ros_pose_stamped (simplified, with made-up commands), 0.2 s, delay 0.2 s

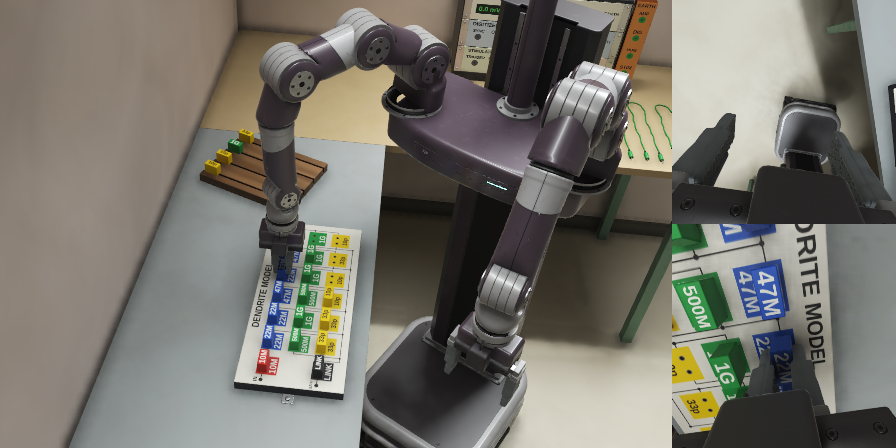R 356 -302 50, -1 0 -100, 52 -85 -1, 18. L 503 242 248, 0 0 -100, 0 -100 0, 94. Base. Camera 1270 464 1270, -61 -42 -67, -60 80 4
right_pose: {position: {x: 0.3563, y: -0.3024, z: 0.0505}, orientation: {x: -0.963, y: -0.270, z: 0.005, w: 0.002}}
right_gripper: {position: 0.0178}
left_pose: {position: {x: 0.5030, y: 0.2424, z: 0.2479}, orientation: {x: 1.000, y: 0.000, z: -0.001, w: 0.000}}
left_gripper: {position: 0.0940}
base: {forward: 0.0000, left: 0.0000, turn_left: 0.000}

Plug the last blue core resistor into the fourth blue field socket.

right_pose: {position: {x: 0.3561, y: -0.3023, z: 0.0366}, orientation: {x: -0.963, y: -0.271, z: 0.005, w: 0.003}}
right_gripper: {position: 0.0000}
left_pose: {position: {x: 0.5028, y: 0.2426, z: 0.2480}, orientation: {x: 1.000, y: 0.000, z: -0.001, w: 0.000}}
